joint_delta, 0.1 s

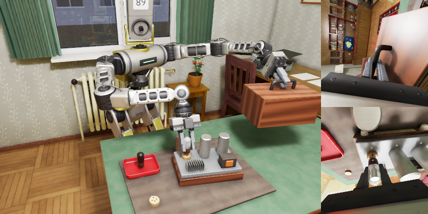R joints 81 34 -79 84 -122 88 -108, 591 -205 116, 39 -18 -91, 41 91 0, 27. L joints 102 26 -92 44 -63 38 -114, 754 156 334, 75 -50 -42, -35 23 -91, 12. Torso joints 364. Base. Camera 1040 -753 641, -66 60 -45, 67 74 0

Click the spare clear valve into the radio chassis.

R497500496502493499508473 L502503499505499498503488 B500500500
